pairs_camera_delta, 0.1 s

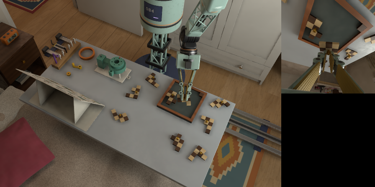R 242 14 1489, -3 95 32, 100 6 -8, 11. Camera 1350, -1 -56 -83

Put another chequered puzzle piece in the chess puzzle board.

position x=+22 y=-20 z=+14 rotation rx=+0.2 ry=+5.0 rz=+9.3 grip=-10
